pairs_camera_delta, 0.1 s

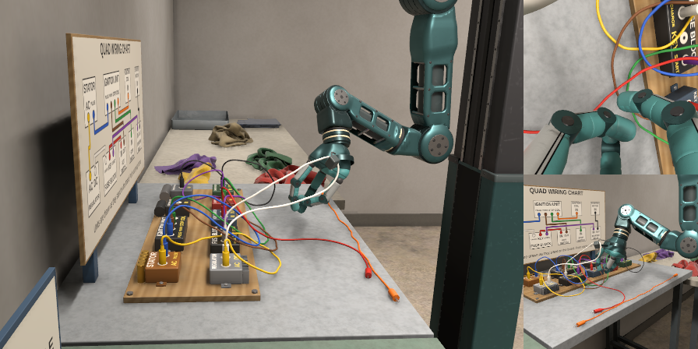R 90 73 1121, -51 86 10, -69 -47 55, 14, tips 0 15 132, 14 8 153, -14 8 152. Base. Camera 1310, 3 -97 -24

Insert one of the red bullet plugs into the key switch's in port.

position x=+23 y=+13 z=-18 rotation rx=-9.2 ry=+7.0 rz=-8.6 grip=-1 thumb thumb_x=+0 thumb_y=+0 thumb_z=+0 index index_x=+0 index_y=+0 index_z=-1 middle middle_x=+0 middle_y=+0 middle_z=-1 | base forward=+0 left=+0 turn_left=+0.0
